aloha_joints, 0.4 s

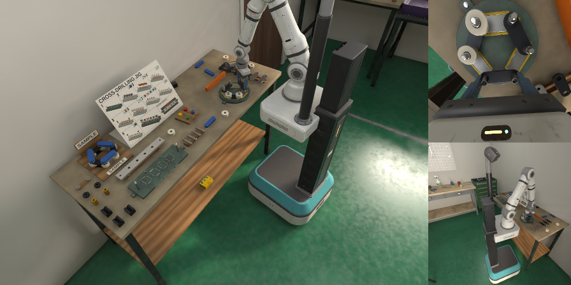R joints -11 23 139 0 17 -56, 396 65 57, 1 0 -100, 93 -38 1, 77. Torso joints 540. Base. Camera -546 1135 1136, 51 -43 -75, -71 -70 -8
[-0.192, 0.408, 2.428, -0.007, 0.300, -0.984, 0.70, 0.540, 0.000, 0.000, 0.000]

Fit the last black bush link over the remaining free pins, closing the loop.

[-0.193, 0.470, 2.429, -0.008, 0.237, -0.982, 0.83, 0.540, 0.000, 0.000, 0.000]
